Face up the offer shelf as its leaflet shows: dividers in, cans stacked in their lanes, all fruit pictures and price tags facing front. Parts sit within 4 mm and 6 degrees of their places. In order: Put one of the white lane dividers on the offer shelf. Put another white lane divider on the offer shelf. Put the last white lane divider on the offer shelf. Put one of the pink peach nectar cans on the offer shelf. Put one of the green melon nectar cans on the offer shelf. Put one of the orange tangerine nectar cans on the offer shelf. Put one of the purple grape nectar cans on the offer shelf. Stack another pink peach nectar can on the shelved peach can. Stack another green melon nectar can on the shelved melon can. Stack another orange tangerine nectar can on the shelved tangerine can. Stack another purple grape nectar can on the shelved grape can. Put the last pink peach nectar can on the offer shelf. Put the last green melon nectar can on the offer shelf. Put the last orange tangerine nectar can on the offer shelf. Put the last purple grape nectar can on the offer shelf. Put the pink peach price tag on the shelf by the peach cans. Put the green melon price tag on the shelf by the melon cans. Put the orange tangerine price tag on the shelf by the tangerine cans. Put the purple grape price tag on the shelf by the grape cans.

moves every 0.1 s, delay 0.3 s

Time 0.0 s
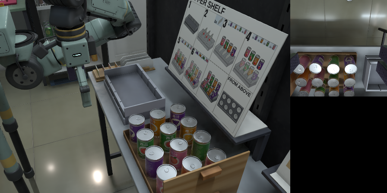C536 R458591384500600500463500593120e480572461

hold
B497497500
B489489500
B479479500
B472472500
B470470500
B473473500
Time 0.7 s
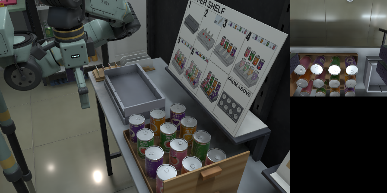C536 R455591377500600500463500593120e478572456

B481481500
hold
hold
hold
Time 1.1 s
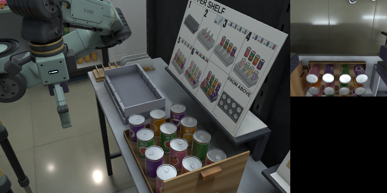C536 R449591364500600501463500593120e472572441

hold
hold
hold
R501501503500499500492
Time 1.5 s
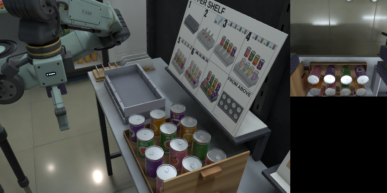C536 R450591365500600500463500593120e472572441

R504504515500494500500e489493525
R508507532500488500485e474485551
R512510549500480500500e459484570
R514513557500475500491e457498570
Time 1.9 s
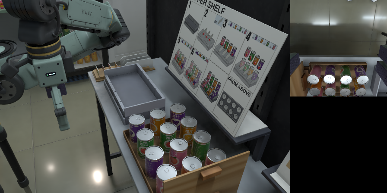C536 R451591367500600500460500592113e470571445

R516514561500470500500e452505567
R516515562500468500487e444504562
R516514562500466500500e436500555
R515514562501465500487e432496545
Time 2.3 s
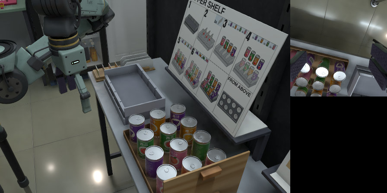C536 R457597393500600500427500568095e452569473

R516514562501464501500e437501537
R516515564501462500488e443507530
R516515563500461500500e449510523
R516514563501460500487
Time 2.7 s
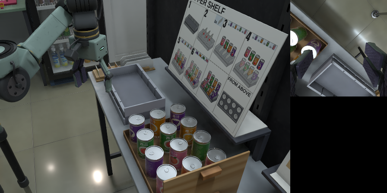C536 R462603415500600500405500530080e425570493

R516514562501460500500
R516514562501460500487
R517515562501460500500
R517514562501460499487
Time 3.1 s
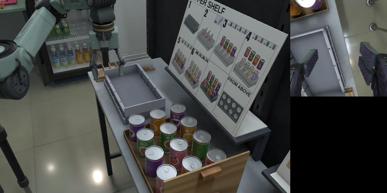C536 R469609442499600499404499474063e405573501

R517515563501460499500
R517515564501460500487
R517514562501462500500
R517514562502463500488
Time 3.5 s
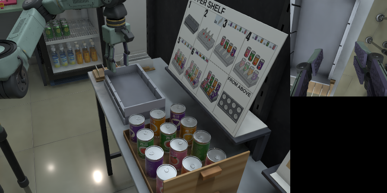C536 R475615468499600499434499425047e394575503

R517515563502464500500
R518515561501467499487
R518515562501468499500
R518516561501470499487
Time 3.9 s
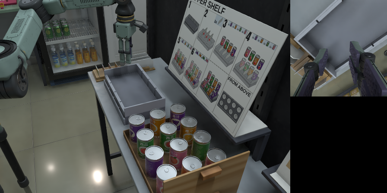C536 R481621494499600499482499402032e393576503

R517521557501473500500
R515526551502477500500
R511528533502487500500
R507526515
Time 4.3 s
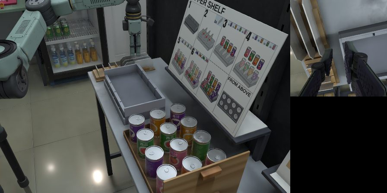C536 R487628520499600498525499403015e400579503

R504516503501500499500
R502506499501500499500
hold
hold
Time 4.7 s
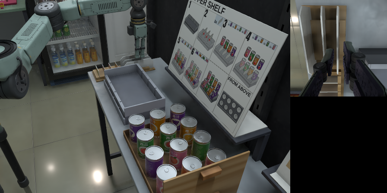C536 R490638529499600499537500407015e403584504

R501500500
hold
R500506501
R499517502
R498525502
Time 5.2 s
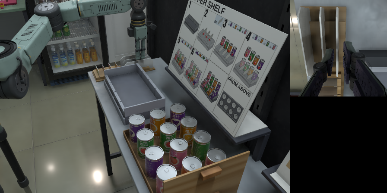C536 R490638529500600500537500407015e403584504

R499525502
R500518501500500500484
R500509500
R500504499
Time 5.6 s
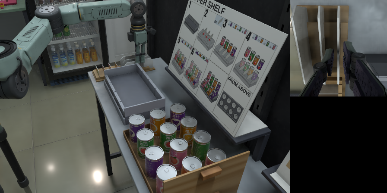C536 R489648530500600500537500407015e402588505

hold
hold
hold
hold
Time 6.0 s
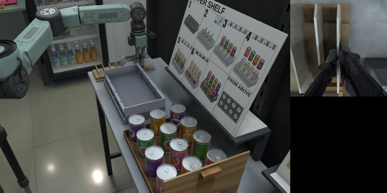C536 R489649530500600500537500407002e402589505

hold
R500483501
R500466498
R500454485
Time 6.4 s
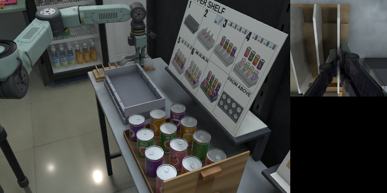C536 R489649530500600500537500407002e402589505

R500454467
R500465451
R500476440
R501484436
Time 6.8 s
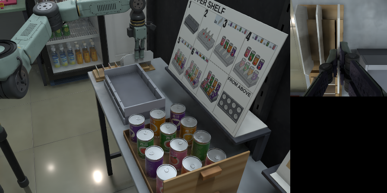C536 R489632521500600501537501407002e401581504

R501485433
R501486433
R500487434e510490495
R501488434
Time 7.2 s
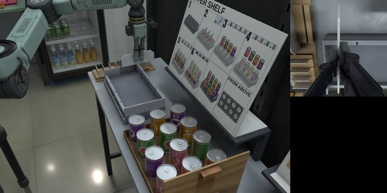C536 R490624494500600501537501407002e400574502

R501491433
R501501439
R500512448e522512500
R500522467e518523505
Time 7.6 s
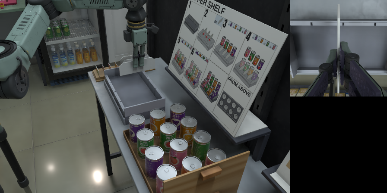C536 R490620471500600501537501407002e405569499

R501525486
R500516496
hold
R500500500
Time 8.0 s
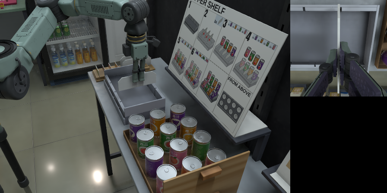C536 R491628456500600500537500407002e412574500

hold
hold
hold
R501501500
R502503501
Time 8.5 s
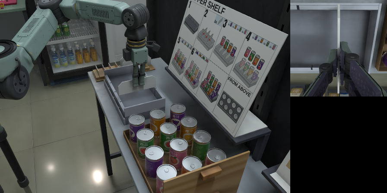C536 R490629456500600500537500407002e412575500

R502504501
hold
R500503500
R499504500
R499505500
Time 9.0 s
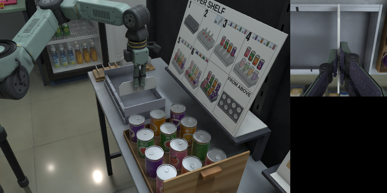C536 R491630456500600500537500407002e412575500

R500504500
R500503500
hold
R500500500
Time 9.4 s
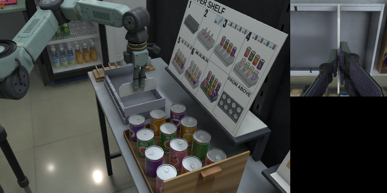C536 R491632456500600500537500407002e412576500

hold
R500500500
R500504500
R500508500
R500511500
R500512500
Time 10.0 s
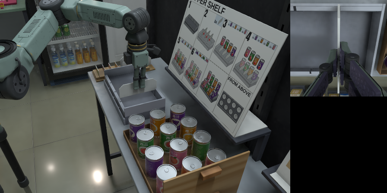C536 R491633456500600500537500407002e412576500

R500512500
R500511500
R500509500
R500507500
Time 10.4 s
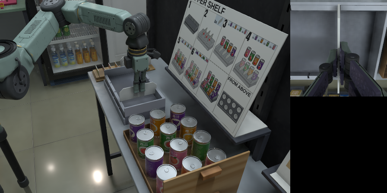C536 R491638456500600500537500407002e412578501

R500504500
R500503500
hold
hold
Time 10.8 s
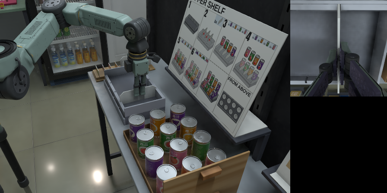C536 R491641456500600500537500407002e413580501

R500501500500499500514
R500501500500499500510
hold
hold
hold
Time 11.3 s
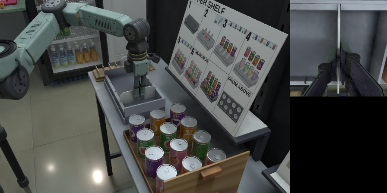C536 R491641456500600500538500407011e413580501

hold
R500485500
R500469502
R500459512
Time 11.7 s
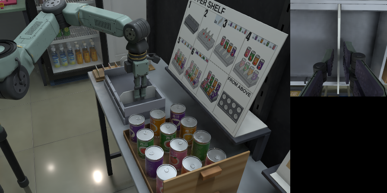C536 R491641456500600500538500407016e413580501

R499462524
R498472541
R498486554
R497496563
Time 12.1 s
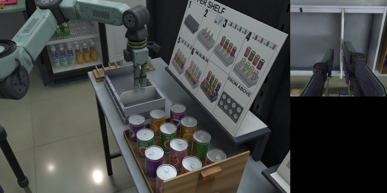C536 R491625463500600500538500407016e410574500

R497501564
R497503564
R498503563
R498503564
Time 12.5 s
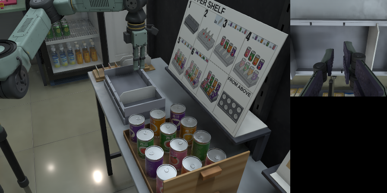C536 R489623485500600499538499407016e402576502

R498503564
R497504564
R497508562
R498518553
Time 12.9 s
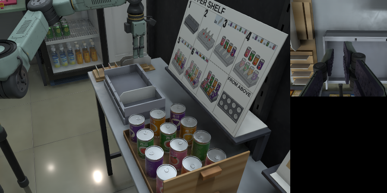C536 R488624511500600499538499407016e400579503

R499528543
R500532526
R501527510
R501516502
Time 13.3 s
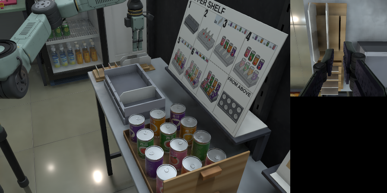C536 R487631534500600499538499407016e403583504

hold
hold
hold
R500512499
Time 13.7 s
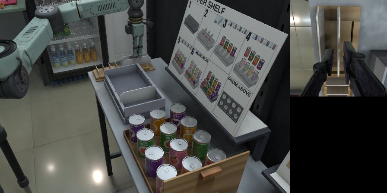C536 R487638536500600500538500407016e403587505

R500523499500501500500
R500528500e499518503
R501522500500500500484
R500513500
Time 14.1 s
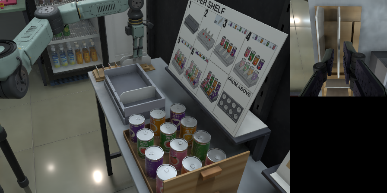C536 R487643536500600500537500407016e402589505

R500506500
R499502500
hold
hold
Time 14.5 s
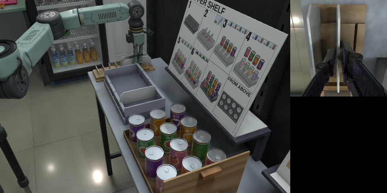C536 R487649536500600500537500407003e402593506

hold
hold
hold
R501484499
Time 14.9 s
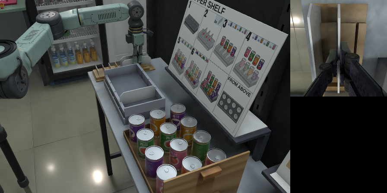C536 R487649536500600500537500407002e402593506

R501467496
R500454483
R498457467
R497467452
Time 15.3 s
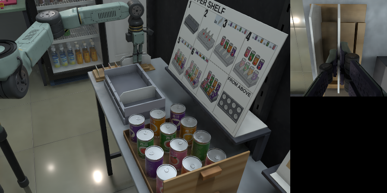C536 R487643536500600500537500407002e402590505

R496478441
R496485434
R496488434
R496489434
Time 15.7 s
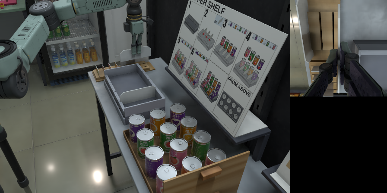C536 R486629517500600501537501407002e397582504

R497490434
R497495436
R497502443
R497512461
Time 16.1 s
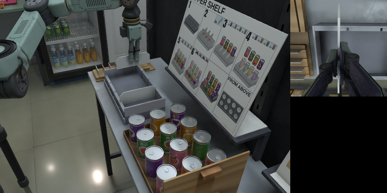C536 R484624490500600501537501407002e396577503

R499518480
R500514493
hold
hold
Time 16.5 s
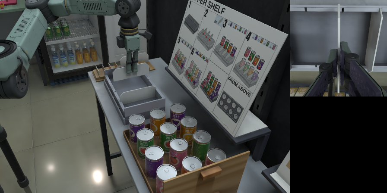C536 R484628473500600501537501407002e399576503

R500500500
hold
hold
hold
R501500501
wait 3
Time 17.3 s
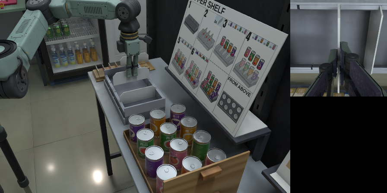C536 R484629472500600500537500407002e399577503

R500501500
R501503500
R501503500
R501503500
R500503500
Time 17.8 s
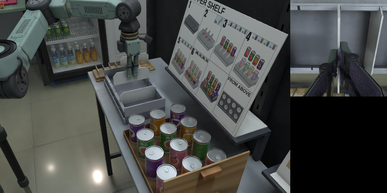C536 R484630473500600500537500407002e399577503

R500504500
R500505500
R500505500
hold
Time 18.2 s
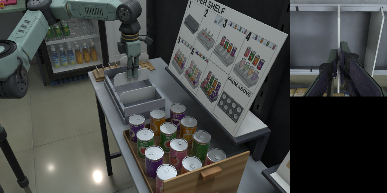C536 R484631473500600500537500407002e399578503

hold
hold
R500504500
R500509500
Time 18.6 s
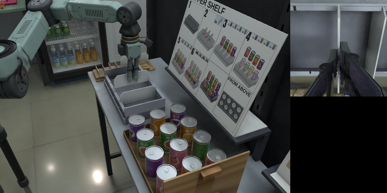C536 R484633473500600500537500407002e399578503

R500512500
R500511500
R500511500
R500510500
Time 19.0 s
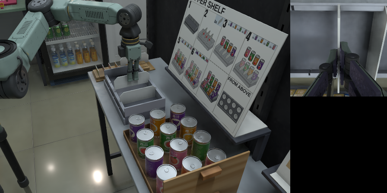C536 R484636473500600500537500407002e400579504

R500509500
R500507500
R500505500
R500503500
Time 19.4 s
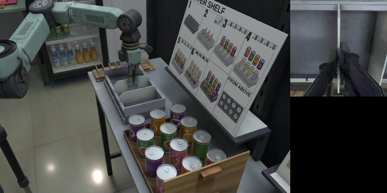C536 R484640473500600500537500407002e400581504

hold
hold
R500502500500500500514
R500502500500500500510
R500501500
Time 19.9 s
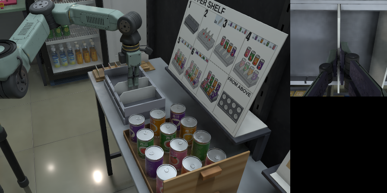C536 R484641473500600500537500407002e400582504

hold
hold
hold
hold
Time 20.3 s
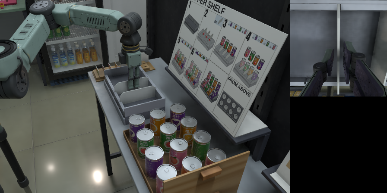C536 R484641473500600500537500407016e400582504

hold
R500484500
R500468502e499489497
R500459513
R499463526
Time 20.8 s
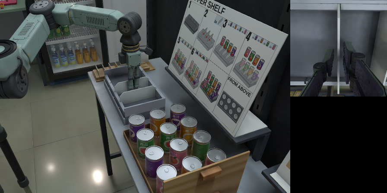C536 R484641473500600500537500407016e400581504

R500476544
R500491556
R500502565
R500506566
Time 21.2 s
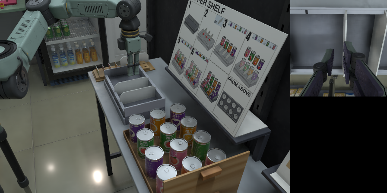C536 R484625480500600500537500407016e397577503

R500507566
R500507565
R500508565
R500509565
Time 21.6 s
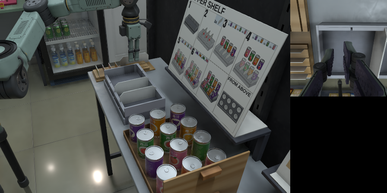C536 R484625506500600499537499407016e395580504

R500514559
R500520552
R501524534
R501524516
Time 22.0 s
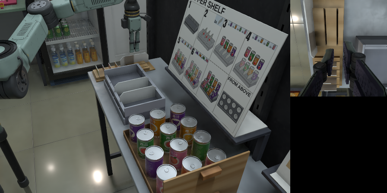C536 R483629533499600499537499407016e400583504

R501517505
hold
hold
hold
